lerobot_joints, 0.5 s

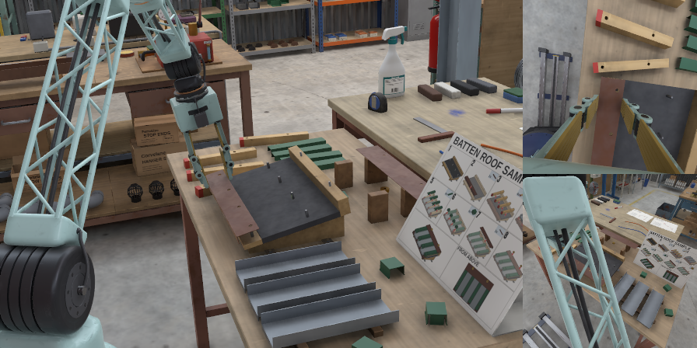R joints -17 41 93 -14 42 -16, 868 204 89, 13 -13 -98, 68 -71 19, 56. Torso joints 34. Base. Camera -602 -782 816, 80 46 -38, 47 -88 -6
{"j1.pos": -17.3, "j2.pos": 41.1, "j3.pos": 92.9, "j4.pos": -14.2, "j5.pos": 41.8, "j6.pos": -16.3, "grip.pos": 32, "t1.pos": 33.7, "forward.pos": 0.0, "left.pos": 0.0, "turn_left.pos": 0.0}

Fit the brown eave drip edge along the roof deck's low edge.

{"j1.pos": -17.2, "j2.pos": 42.3, "j3.pos": 92.0, "j4.pos": -13.8, "j5.pos": 42.5, "j6.pos": -16.3, "grip.pos": 27, "t1.pos": 33.7, "forward.pos": 0.2, "left.pos": 0.1, "turn_left.pos": 0.0}
